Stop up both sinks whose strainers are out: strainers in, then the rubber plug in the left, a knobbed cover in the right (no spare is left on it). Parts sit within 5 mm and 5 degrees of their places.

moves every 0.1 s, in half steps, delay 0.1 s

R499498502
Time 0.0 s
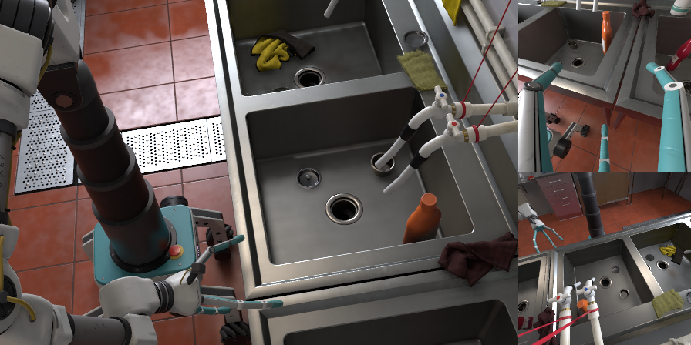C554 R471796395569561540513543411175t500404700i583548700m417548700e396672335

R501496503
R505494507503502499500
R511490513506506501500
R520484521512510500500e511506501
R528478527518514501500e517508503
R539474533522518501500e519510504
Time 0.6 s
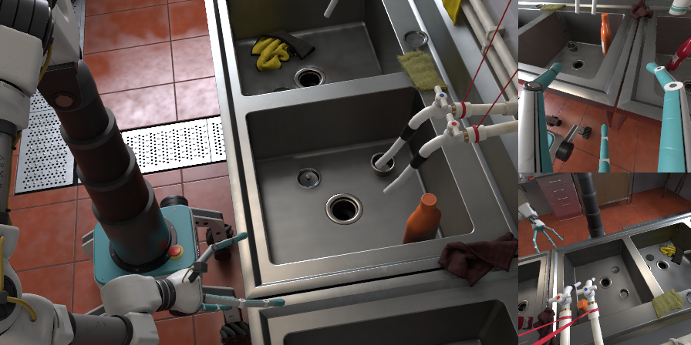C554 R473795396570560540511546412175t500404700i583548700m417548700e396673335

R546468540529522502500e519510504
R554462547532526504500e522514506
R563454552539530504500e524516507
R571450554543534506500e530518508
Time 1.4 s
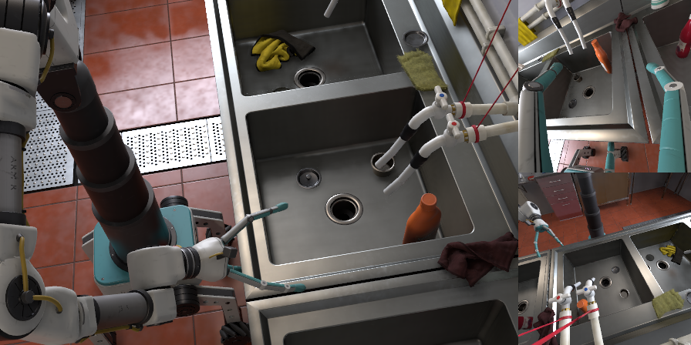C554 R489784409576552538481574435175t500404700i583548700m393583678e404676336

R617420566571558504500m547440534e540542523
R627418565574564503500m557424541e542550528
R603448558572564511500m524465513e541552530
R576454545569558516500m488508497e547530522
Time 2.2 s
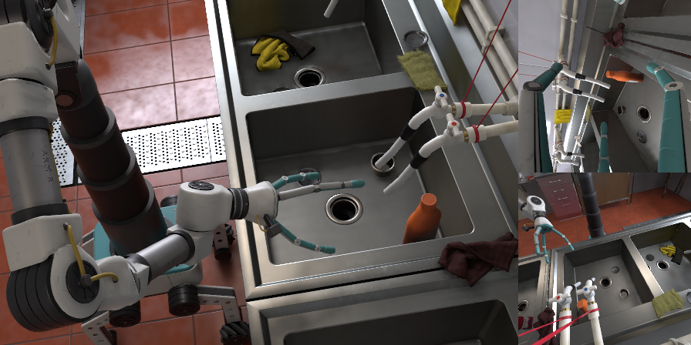C554 R519765424586545525450585519175t500404700i583548700m419546701e420683342

R531486531554544535500m499501499e559488513
R523492529548542536500e559482513
R512498527545542539500e558478512
R501502526539540540500e556474511
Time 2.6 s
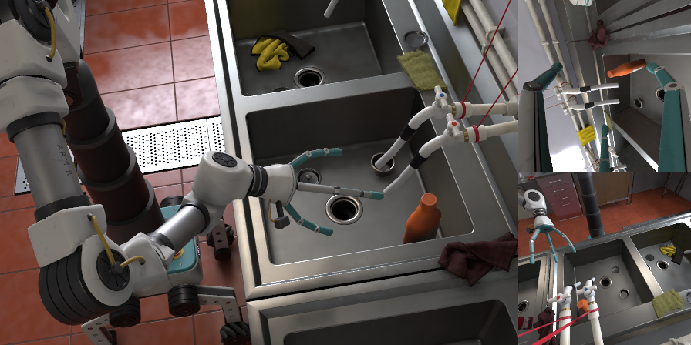C554 R525764429582555519446562557175t500404700i583548700m417548700e430682344

R492506523535540540500e554470510
R483508518530538540500e551468511
R475510516526536540500e548464509
R468512512521536540500e543466508
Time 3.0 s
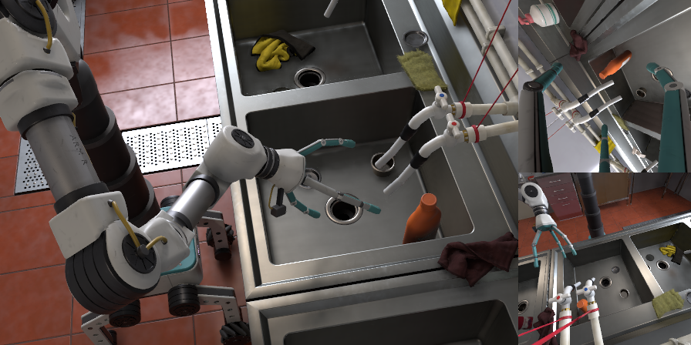C554 R524766432571569515450534580175t500404700i583548700m416548699e440678347

R464512507517534539500e540462506
R460510502513532537500e536460505
R457508499510530535500e532462504
R454506497507528532500e528464504
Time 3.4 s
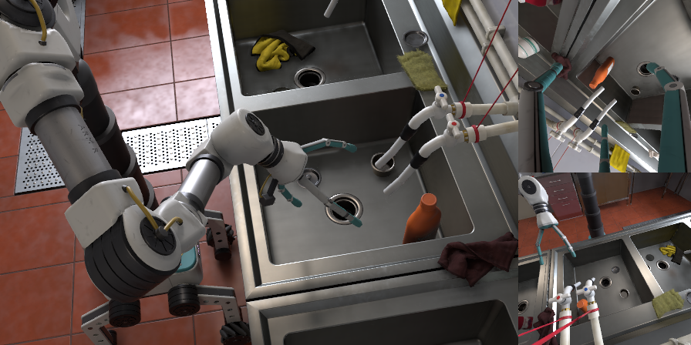C554 R517769433555583510464513592175t500404700i583548700m416548699e449671349

R455504495504524530500e527466506
R456502493501522526500e521468503
R458502493501520523500e518470501
R463500493500518521500e513474501
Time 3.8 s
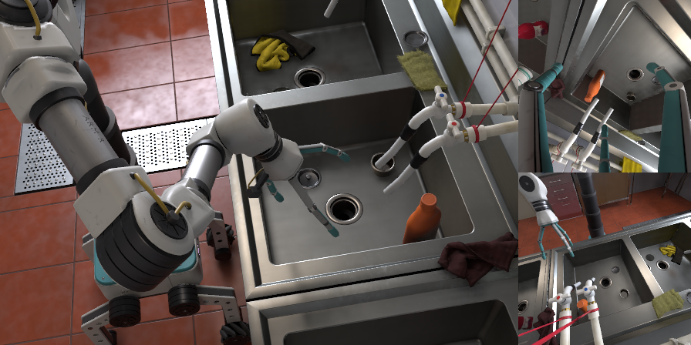C554 R510771432543590506475506597175t500404700i583548700m416548699e452667350

R467498493499514518500e511478501
R474498492499512513500e507480499
R480498495499508511500
R488498498
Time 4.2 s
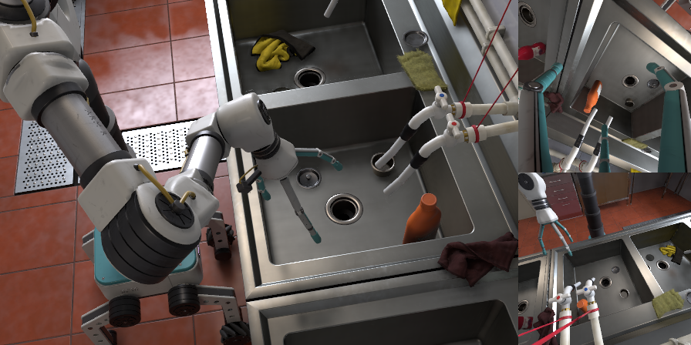C554 R504772430534594502483503599175t500404700i583548700m416548699e455664350

hold
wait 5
R496496502
R495494504
hold
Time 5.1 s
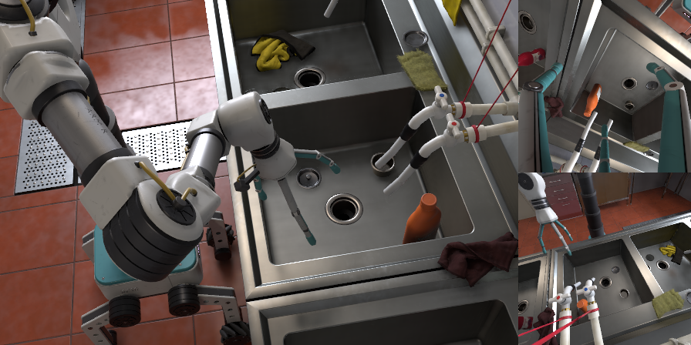C554 R502772429531595501485503599175t500404700i583548700m416548699e455663350

hold
hold
hold
B502506500
B505517500
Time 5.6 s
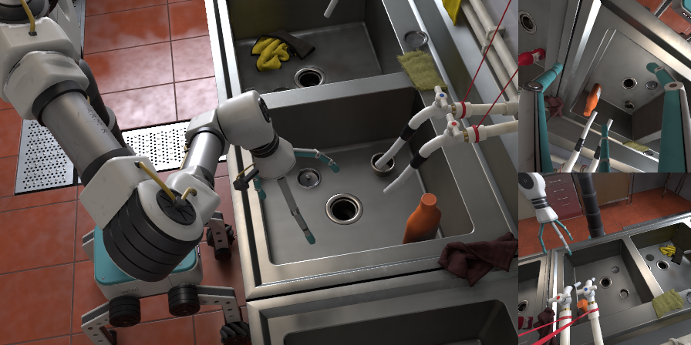C554 R502771430531595501485503599175t500404700i583548700m416548699e455663350

B508530500
R498496512 B511542500
B514552500
B516559499
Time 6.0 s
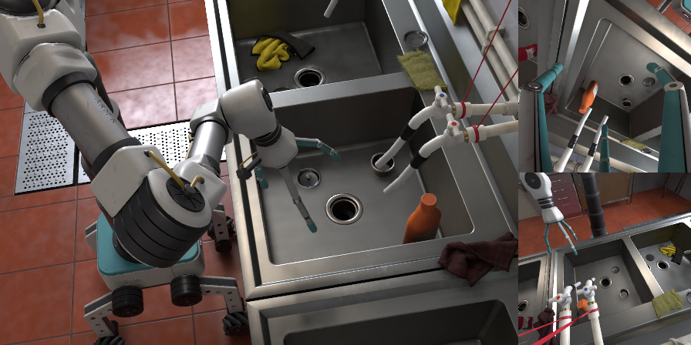C554 R503772439531595502485503599175t500404700i583548700m416548699e457663362

B517562499
B517563500
R498500495500502500500 B517562500
B516559500
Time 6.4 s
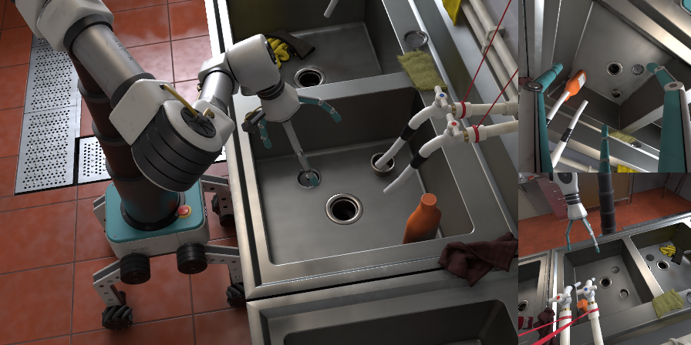C554 R505771468531595501485504599175t500404700i583548700m416548699e459663389

B514553500
B512545500
B510535500
B507523500
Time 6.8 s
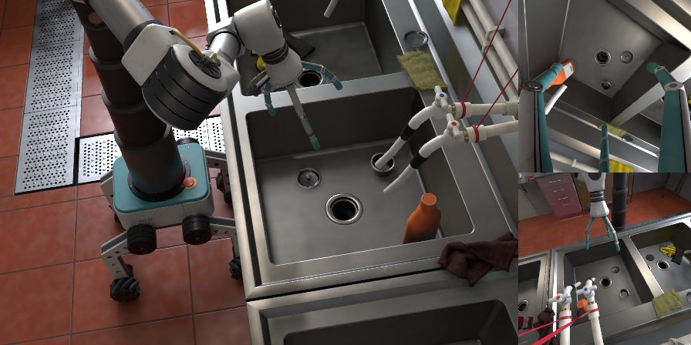C554 R507771491531595501486504599175t500404700i583548700m416548699e460663411

B503511500
hold
hold
hold
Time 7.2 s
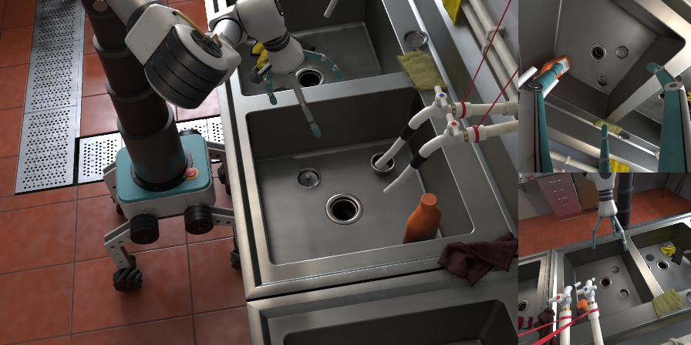C554 R508771497531595501486504599175t500404700i583548700m416548699e460662417

hold
hold
hold
hold
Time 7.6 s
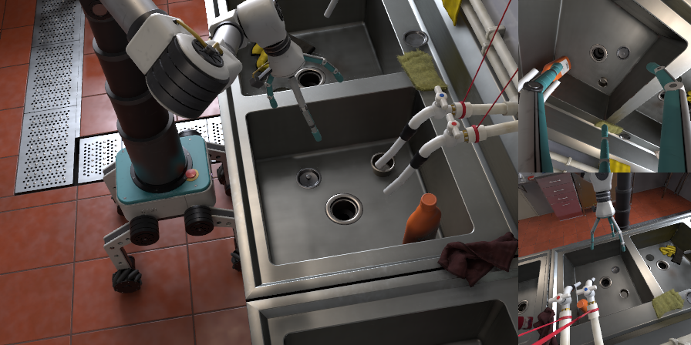C554 R508772496531595501486503599175t500404700i583548700m416548699e461663418

hold
hold
hold
R497500501
R499506502e488516493
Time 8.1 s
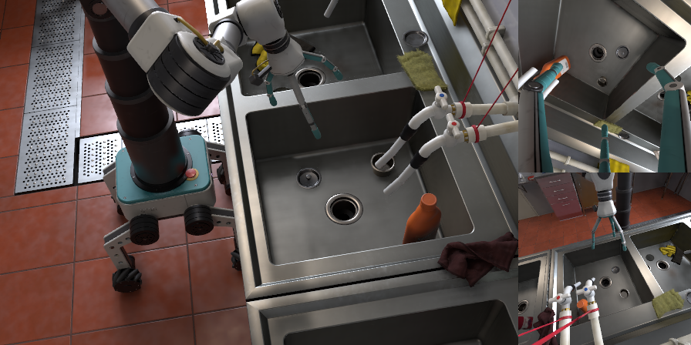C554 R508771497531595501486503599175t500404700i583548700m416548699e461663418

R498516503e482536492
R497530501e478556490
R497544501e478568490
R497556501e479578493
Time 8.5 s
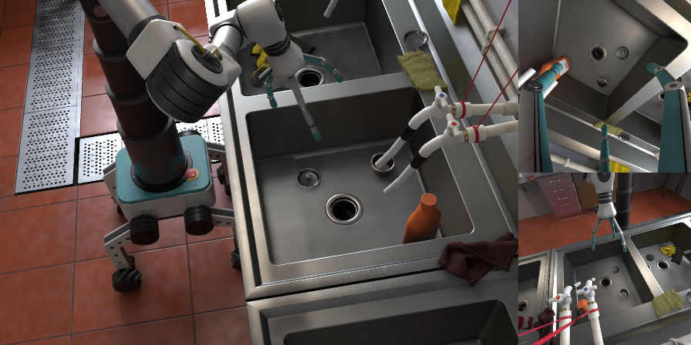C554 R508774497531595501486503599175t500404700i583548700m416548699e459668418

R497568501e480582495
R497562501e484574496
R496558502e487570495
R498552503e487568495
